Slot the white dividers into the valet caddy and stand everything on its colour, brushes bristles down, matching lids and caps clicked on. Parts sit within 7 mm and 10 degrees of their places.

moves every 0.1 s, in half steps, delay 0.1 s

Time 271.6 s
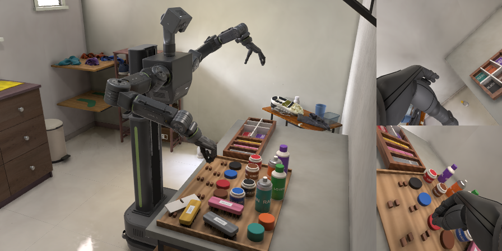C522 R521656550505600500600495507000t513536604i519545605m506542606r492535552l482534546e430594574 L595597734500600500408500539081t513510603i518411604m503410605r489410602l476412586e540580806

R476472463500508500500t499480500i502518500m501520500r500499503
R467474445501518502500t499478500i500519500m500521500l500500501
R455478424499530503500l500500501
R445482407500540504500r500500502l500499503
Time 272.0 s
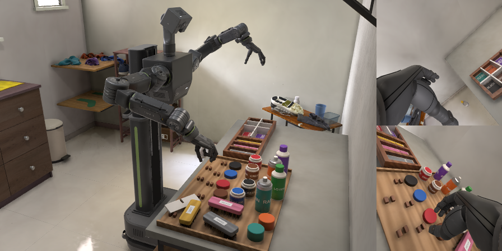C522 R518652544505600500600495502032t512518605i520563605m506562606r492534554l482534547e429592574 L595597734500600500408500539081t513510603i518411604m503410605r489410602l476412586e540580806

R437486395500546504500
R434490389500546504500
R435494391500548504500
R438496397500546504500
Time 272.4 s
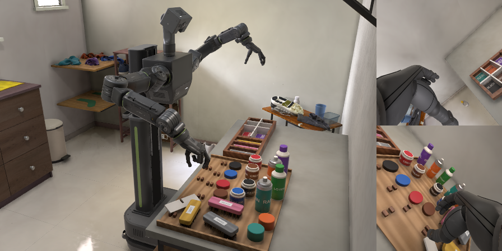C522 R507650525502600500597498475040t512513604i520566605m506566605r492534556l482533550e428591575 L595597734500600500408500539081t513510603i518411604m503410605r489410602l476412586e540580806

R447500412500540504500
R456502430499530503500
R467508449499518503500
R475512461
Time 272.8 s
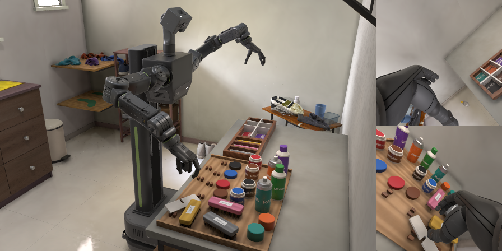C522 R500651513501600500591500458040t512513604i520566605m506566605r492534556l482533550e429592575 L595597734500600500408500539081t513510603i518411604m503410605r489410602l476412586e540580806

R484510475
hold
hold
hold
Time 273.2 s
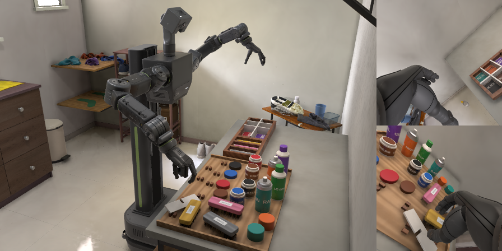C522 R497652508500600500590500456040t512513604i520566605m506566605r492534556l482533550e431594574 L595597734500600500408500539081t513510603i518411604m503410605r489410602l476412586e540580806

hold
Rt500499500i500501500m499499500
Rt500494501i499507501m499491496
Rt500486501i496515501m499478483
Rt500480500i495519499m500474467
Rt501483498i495515497m500482464
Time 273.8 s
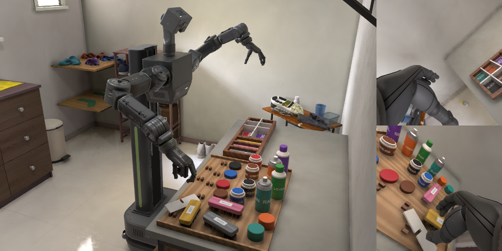C522 R497652508500600500590500456045t512507605i518574607m505555599r492534556l482533550e431594574 L595597734500600500408500539081t513510603i518411604m503410605r489410602l476412586e540580806

hold
Ri498503499m501498492
Rm500500497
Rt500499500m500500498
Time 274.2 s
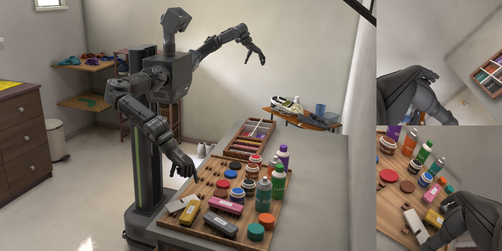C522 R497652508500600500590500456059t513490603i513589604m505536564r492534556l482533550e431594574 L595597734500600500408500539081t513510603i518411604m503410605r489410602l476412586e540580806

hold
R497500499500502500500t500509500i500495501
R494502492503504501500t500512497i500490499
R490508483508514503500t500512494i500489495
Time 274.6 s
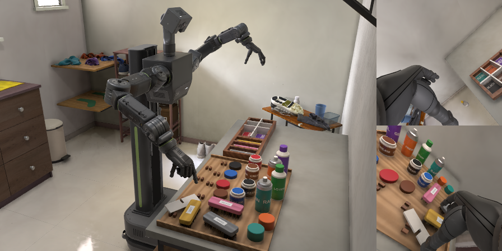C522 R497652508500600500589500455049t513498603i513583605m505537563r492534556l482533550e431594574 L595597734500600500408500539081t513510603i518411604m503410605r489410602l476412586e540580806

R486516476515526508500t500511488i500488488
R483526468524540513500t500508494i499493495
R479536459529552515500t500505500i500495499m500500498r500500498l501500499
R478540457532556516500t500501497i500499496m501500500r499500500l501500500
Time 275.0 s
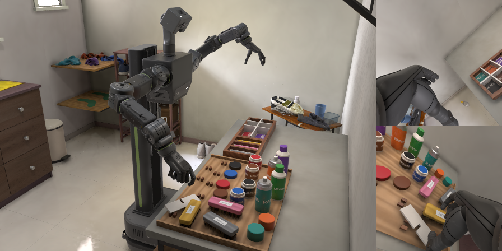C522 R495656503495599512580511441032t513509595i512571597m505537562r492534555l482533550e437599571 L595597734500600500408500539081t513510603i518411604m503410605r489410602l476412586e540580806

R479536461530554512500t500500499i501500499m501500500
R484532470525542510500t500504498i501497499m500500499r500500499l500500499
R485528478516526506500t500500498i500499497m499500500r501500500l500500501
R489522485t500499500i500500499r501500500l500500501
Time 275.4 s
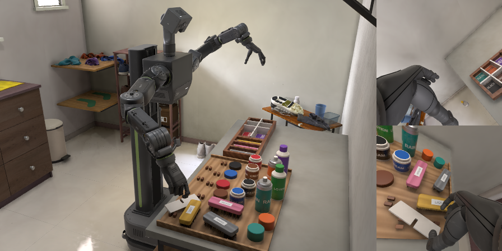C522 R492662498495596528562525425029t513511593i513568595m505537561r492534555l482533549e448607569 L595597734500600500408500539081t513510603i518411604m503410605r489410602l476412586e540580806

Rt500503499i500497498m500500499r500500499l500500499
R496504497501502502500t499500498i499502499m500500501r499500500l500500499
Rt500502499i500498499m501500500
Rt500498498i500502498m500500501l500500501
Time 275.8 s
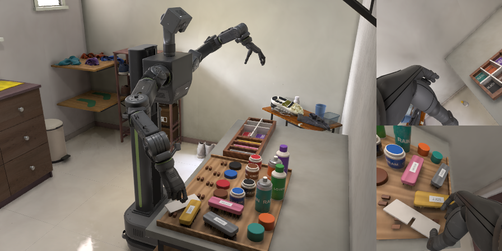C522 R491664497495595530560527425028t513511592i513568593m505536562r492534555l482533549e451608569 L595597734500600500408500539081t513510603i518411604m503410605r489410602l476412586e540580806

Rt500501500i500499500
R497500504t500505499i500494498m500500498r500501498l500500498
R496512506497498499500t500499500i500501500m500500501r500500501l501500500
R494528512m500500501r500500501l500500501
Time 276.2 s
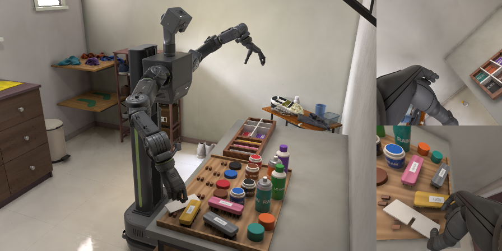C522 R491664497494595530560527424025t513513591i513565591m505537561r491534554l482533549e451608569 L595597734500600500408500539081t513510603i518411604m503410605r489410602l476412586e540580806

R494542516
R495550518499498498500
R496554520
R496552520
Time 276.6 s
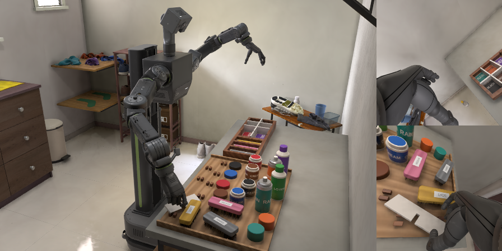C522 R491670499495596529561526425030t513510591i513569592m505536562r491534556l482533550e448609569 L595597734500600500408500539081t513510603i518411604m503410605r489410602l476412586e540580806

R496544515
R497532512
R497520508
hold
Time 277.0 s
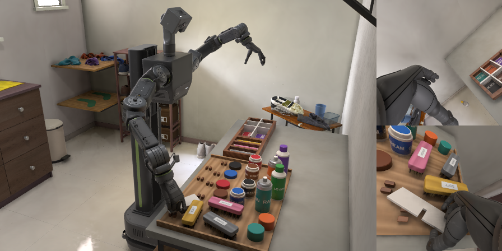C522 R490678501495596529561526425030t513510591i513569592m505536563r491534556l482533550e447611570 L595597734500600500408500539081t513510603i518411604m503410605r489410602l476412586e540580806

hold
Rt500501500i500498500
Rt500503500i500496500
Ri500495500
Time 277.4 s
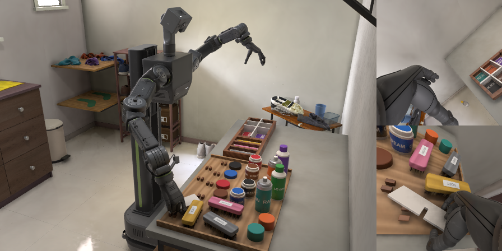C522 R490679501495596529561526425029t513510591i513568592m505536563r491534556l482533550e447611570 L595597734500600500408500539081t513510603i518411604m503410605r489410602l476412586e540580806

Rt501506500i501495500
Ri501495500
Ri501495500
Rt499500499i500498499l501500499
Rt499502498i500496498m500500497r500500498l501500498
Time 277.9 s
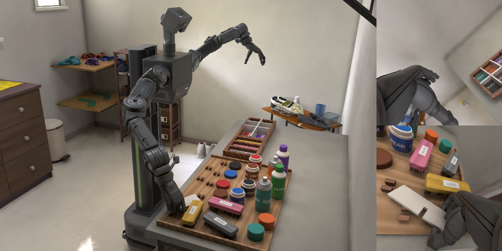C522 R490679501495596529561526425022t514515591i514563592m505536563r491534556l482533550e447611570 L595597734500600500408500539081t513510603i518411604m503410605r489410602l476412586e540580806

hold
Rt501505499i501495499r500500497l501500498
Rm500500497l500500498
Rr500500498
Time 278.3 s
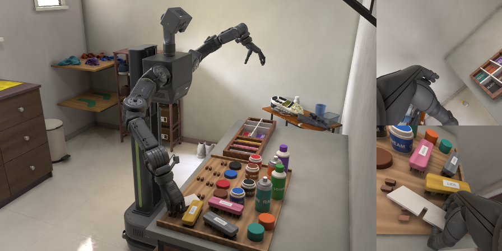C522 R490679501495596529561526425022t513515590i514562591m505537560r491534553l482533548e447611570 L595597734500600500408500539081t513510603i518411604m503410605r489410602l476412586e540580806

Rm500500497r500500498l500500498
hold
Rm500500497r500500498l501501498
hold
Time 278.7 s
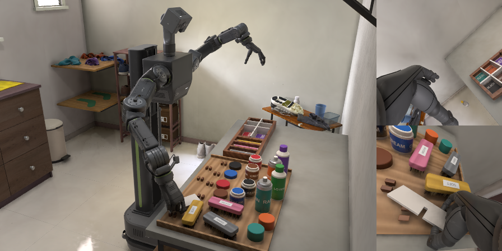C522 R490679501495596529561526425021t514515590i514562592m505537556r492534551l482533546e447611570 L595597734500600500408500539081t513510603i518411604m503410605r489410602l476412586e540580806

hold
R499492503t500505499i501493498m500501499r500501498l500501499
R501484502t500506499i501492498m500501499
R499478503t500507499i501491498m500501499l500500499
R499476503r500501499l500500499
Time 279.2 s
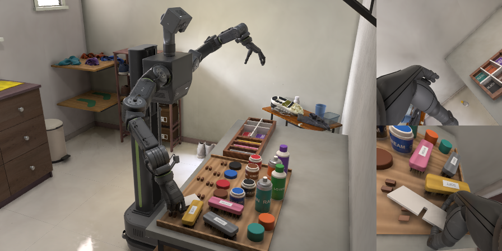C522 R490677501495596529561526425022t514515591i514562592m505538554r492534549l482535544e446611570 L595597734500600500408500539081t513510603i518411604m503410605r489410602l476412586e540580806

R499474503m500500499
R499468503r500501499l500501499
R498460501
R498452501
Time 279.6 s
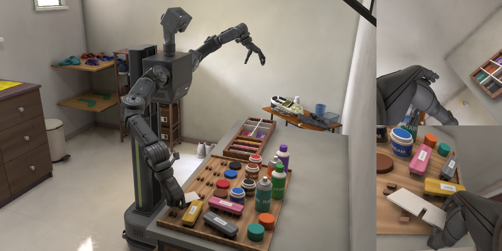C522 R490674501495596528561526425021t514515591i514561592m505538553r492535548l482535543e445609570 L595597734500600500408500539081t513510603i518411604m503410605r489410602l476412586e540580806

R499454503
R499460503
R499474503t500507498i501493497r500501499
Rt501505499i501496499
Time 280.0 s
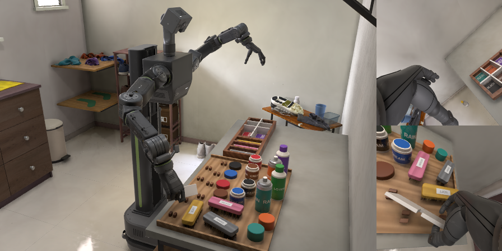C522 R490667501495596528561526425013t514521590i515555590m505538553r492535547l482535543e443606570 L595597734500600500408500539081t513510603i518411604m503410605r489410602l476412586e540580806

hold
Rt501499502i500499503m500499510r500498509l501497507
Rt500501502i499498503
Rt500503501i500497502
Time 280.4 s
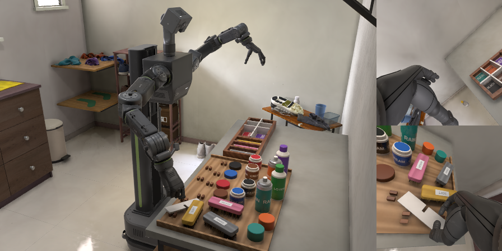C522 R490666501495596529561526425007t515524590i515551591m505536558r492534551l482533546e443606570 L595597734500600500408500539081t513510603i518411604m503410605r489410602l476412586e540580806

Rt500504500i501495500l500500502
Rt500504500i501495500
Rt500504500i501495500
Ri500495500
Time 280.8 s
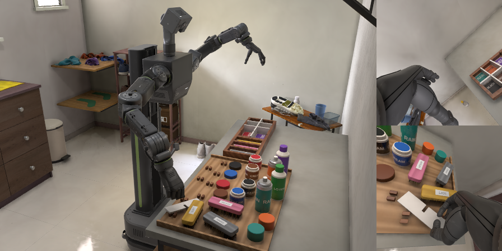C522 R490666501495596529561526425000t515528591i516546592m505537562r492534556l482533550e443606570 L595597734500600500408500539081t513510603i518411604m503410605r489410602l476412586e540580806

Rt500504500
R499492503t500504500
R499480503t500504500
R499466503t500505499
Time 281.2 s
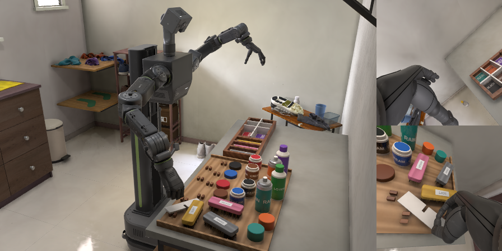C522 R490666501495596529561526425000t515532591i516543592m505537562r492534556l482533550e443606570 L595597734500600500408500539081t513510603i518411604m503410605r489410602l476412586e540580806

R498456501t500503498i501497498m500500499r500500499
R498456501m500500498r500500498l500500498
Rm500500497r500500497
R499484503m500500497l500500498
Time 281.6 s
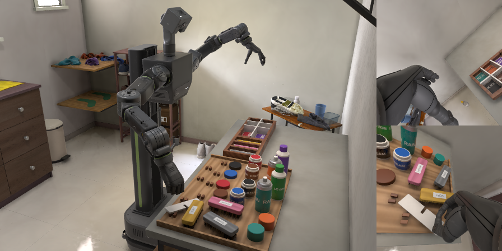C522 R490659501495596528561526425000t514534591i516543592m505537561r492534554l482533549e442603570 L595597734500600500408500539081t513510603i518411604m503410605r489410602l476412586e540580806

Ri500497498m500500497r500500498l500501498
Rr500500498
hold
hold
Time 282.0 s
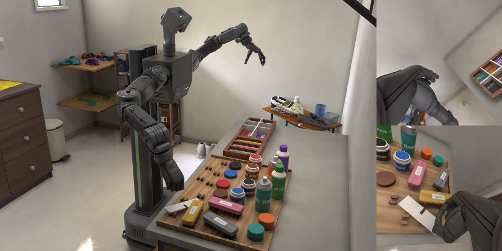C522 R490658501495596529561526425000t514533590i516542591m505537558r492534551l482534546e442603570 L595597734500600500408500539081t513510603i518411604m503410605r489410602l476412586e540580806

Rt501500501i500501502m500500501
Rt500491509i498514511m499499513
Rt499474514i499530515m498511535r500500502l500500501
Rt497462511i502540509m499537544r500499502
Rt498469504i504531501m499547532r500499503l501499502
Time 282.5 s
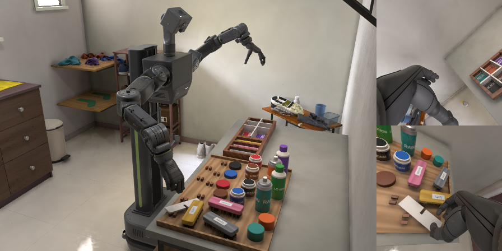C522 R490658501495596529561526425022t514517603i514564606m504539583r492534552l482534547e442603570 L595597734500600500408500539081t513510603i518411604m503410605r489410602l476412586e540580806

Rt499480499i505518498m501537513l501499502
Rm502519501l500499502
Rt500496499m501511500r500500501
Rl500500501
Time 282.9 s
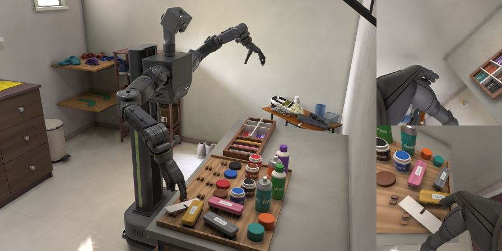C522 R490658501495596529561526425080t512490604i520588605m505586606r492533555l482532549e442603570 L595597734500600500408500539081t513510603i518411604m503410605r489410602l476412586e540580806

Rm500504500r500501501
R499498503498500501500t500507501i500496500m500497499
R501500502491502500500t500512501i500491500m500491499
R504502505482504500500t500514501i500489500m500489500
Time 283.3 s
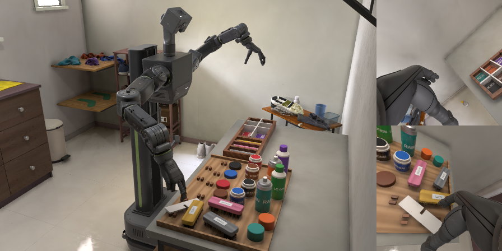C522 R490658501495596527561525425074t512497605i519583606m505585605r492534555l482532550e441603570 L595597734500600500408500539081t513510603i518411604m503410605r489410602l476412586e540580806

R506506508469506499500t500512500m500488500
R508510512456510501500t500504500i500492499m500489500
R509514515447510501500t500504500i500496500m500495500
R512514516446510499500i501500500m501500500
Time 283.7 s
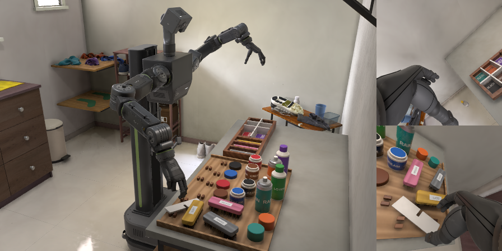C522 R491660501494600507557509418053t512506605i519572605m505572605r492534556l482532550e434596572 L595597734500600500408500539081t513510603i518411604m503410605r489410602l476412586e540580806

R512514516457506498500t500507500i500499501m500499500r500500499
R513512514472504498500t500501500i500497500m500497500r499500500
R508506507486502498500t500502500i500497500m500497500
Rt501507499i500495499m500495499r500500498l500501499
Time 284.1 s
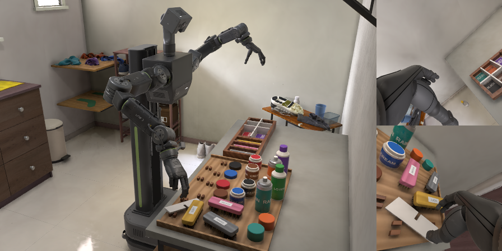C522 R493662503495599488554492416047t512510605i520570606m505570605r491534555l482532550e431592574 L595597734500600500408500539081t513510603i518411604m503410605r489410602l476412586e540580806

R499500503497500499500t500499500i500499500m500499500r500500501l500501500
Ri500501500m500501500r500500501
R499498503r500500501l500500501
hold
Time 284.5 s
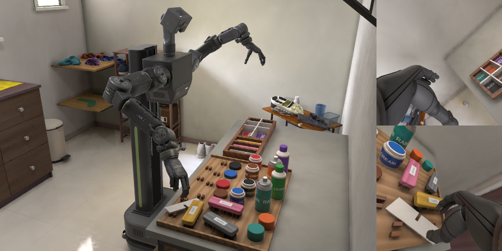C522 R494663503495599487554491416046t513510605i520569605m505569605r492534556l482533550e431592574 L595597734500600500408500539081t513510603i518411604m503410605r489410602l476412586e540580806

R498504501
R497518499500498500500
R496532500
R495540498501496497500
R496544497
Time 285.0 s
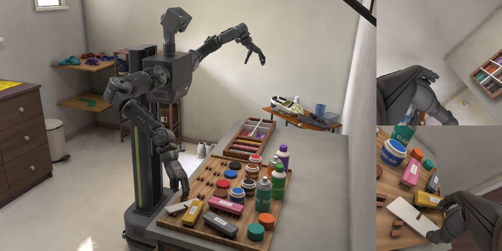C522 R493666502495599487555491417048t512509605i520570605m505570605r492534556l482533550e432594573 L595597734500600500408500539081t513510603i518411604m503410605r489410602l476412586e540580806

R496546497
R496544497
R496540497
R496534497
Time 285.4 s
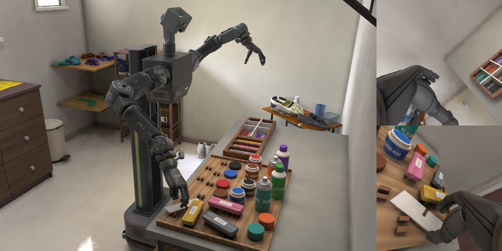C522 R493673502497599487556491417048t512509605i520570605m505570605r492534556l482533550e433597572 L595597734500600500408500539081t513510603i518411604m503410605r489410602l476412586e540580806

R497526499
R497516499
hold
hold
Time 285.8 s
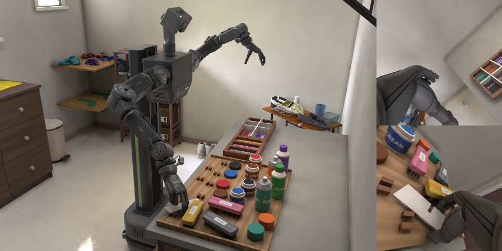C522 R493677501497599487556491417048t513509605i520570605m505570605r492534556l482533550e434599572 L595597734500600500408500539081t513510603i518411604m503410605r489410602l476412586e540580806

Rt500501500i500499500
R500502500t500505500i500495500m500495500
hold
R502502499i500495500m500495500
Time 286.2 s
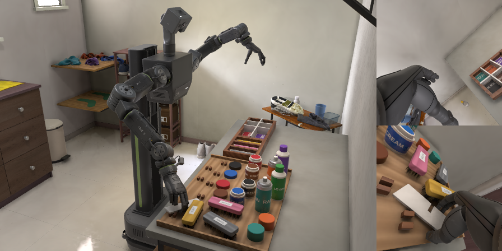C522 R493677501496599487556491417043t512511605i520566605m505566605r492534556l482533550e435600572 L595597734500600500408500539081t513510603i518411604m503410605r489410602l476412586e540580806

Rt500505500i500495500m500495500
Ri500495500m500495500
Rt501505500i500495500m500495500
Ri500499500m500495500
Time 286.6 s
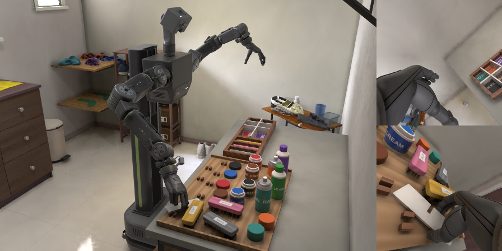C522 R493677501496599487556491417037t512512605i520562605m505561605r492534556l482533550e435600572 L595597734500600500408500539081t513510603i518411604m503410605r489410602l476412586e540580806

Rt501501500i500499500m500499500
Rt501507499i500497499m500498499r500500499l500500499
Rt501512498i499494499m500496498r500500497l500500498
Rt502516497i499493498m500494498l501500498
Rl501500498
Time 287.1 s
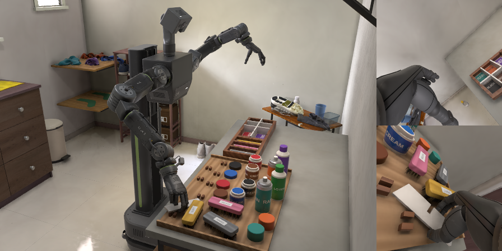C522 R493677501496599487556491417033t512514604i520560605m505560605r492534553l482533548e435600572 L595597734500600500408500539081t513510603i518411604m503410605r489410602l476412586e540580806

Ri500492499m500493499r500500498l501501498
Rt501514498m500493498r500500498
Rr500500498l500500498
Rr500500498l500500498
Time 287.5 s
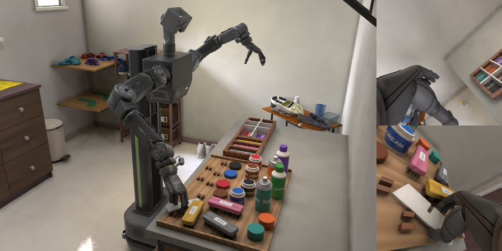C522 R493677501496599487556491417032t512514604i520559605m506559605r492534551l482534546e435600572 L595597734500600500408500539081t513510603i518411604m503410605r489410602l476412586e540580806

hold
Rr500500498l500500498
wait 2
R498494501r500501499l500501499
R498488501
R498482501
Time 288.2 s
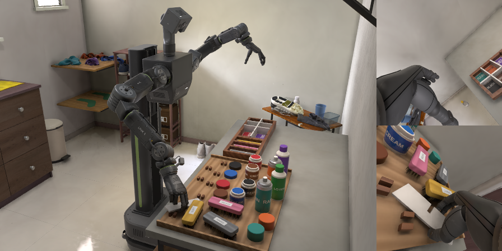C522 R493677501496599487556491417032t512514604i520559605m506559605r492534548l482534544e435600572 L595597734500600500408500539081t513510603i518411604m503410605r489410602l476412586e540580806

R498476501
R498468501r500501499
R498462501
R499454503t502513498i498491498m499494499
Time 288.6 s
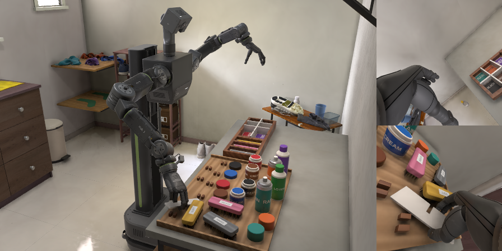C522 R493674501497599487556491417023t512520604i520557605m506555603r492535548l482535543e433597572 L595597734500600500408500539081t513510603i518411604m503410605r489410602l476412586e540580806

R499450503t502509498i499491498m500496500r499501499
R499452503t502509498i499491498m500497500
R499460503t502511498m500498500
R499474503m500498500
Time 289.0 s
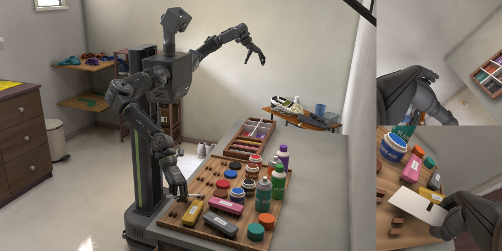C522 R493666501497599487556491417019t512520604i520554605m505550603r491536547l482535543e432594573 L595597734500600500408500539081t513510603i518411604m503410605r489410602l476412586e540580806

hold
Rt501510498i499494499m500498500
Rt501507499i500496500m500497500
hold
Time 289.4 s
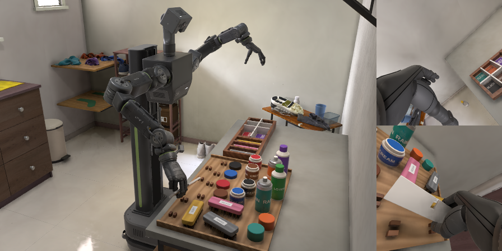C522 R493664501497599487556491417005t513530603i519548603m505548603r491536547l482535543e431593573 L595597734500600500408500539081t513510603i518411604m503410605r489410602l476412586e540580806

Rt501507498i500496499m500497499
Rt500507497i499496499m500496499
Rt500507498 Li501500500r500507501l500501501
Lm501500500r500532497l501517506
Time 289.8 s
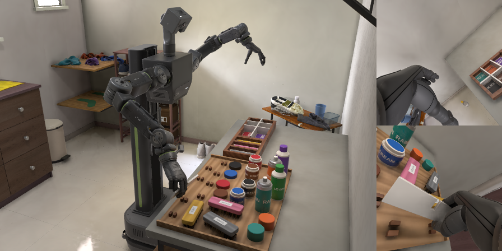C522 R493664501497599487556491417001t513531602i519545603m506546603r491536547l482535543e431593573 L595597734500600500408500539081t513510603i518411604m503410605r489410602l476412586e540580806

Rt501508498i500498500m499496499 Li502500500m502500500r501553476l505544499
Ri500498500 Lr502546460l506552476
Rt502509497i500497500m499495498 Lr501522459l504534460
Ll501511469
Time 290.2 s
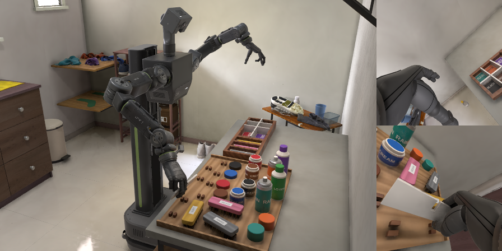C522 R493664501497599487556491417001t512531603i519544604m505545604r491536547l482535543e431593573 L595597734500600500408500539081t513510603i520411604m505410605r491466572l482464575e540580806

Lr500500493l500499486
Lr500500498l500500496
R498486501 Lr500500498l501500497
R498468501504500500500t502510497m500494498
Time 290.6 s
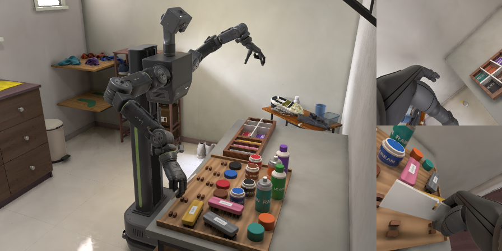C522 R493664501497599487556491417000t512531603i519543604m505545604r491536546l482535543e431593573 L595597734500600500408500539081t513511603i520411604m505410605r491467557l482467552e540580806

R500436500508500498500
R498402501512500497500
R504376509515498495500
R516368524517498494500
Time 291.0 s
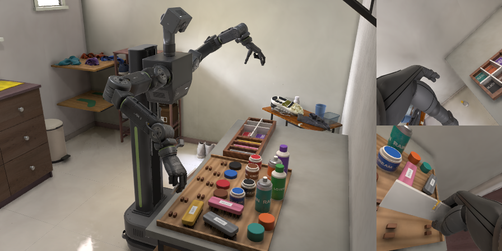C522 R493656501497599490555493417000t512532603i519543604m505545605r491536546l482535543e430591574 L595597734500600500408500539081t513511603i520411604m505410605r491467555l482467550e540580806

R527384538517500494500
R536414549519502493500m499493496
R548446564518506491500
R563470583519508489500
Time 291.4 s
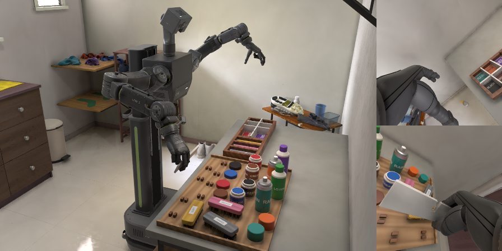C522 R497637507501600501555500417000t512532603i519543604m505545605r491536546l482535543e428587576 L595597734500600500408500539081t513511603i520411604m505410605r491467555l482467550e540580806

R576484601521508488500
R585490610521510488500
R588492616521510488500 L499502498496498502500t500495501i500508501m500506500
R590494617521510488500 L500506487489496505500t500489501i500514501m500511500
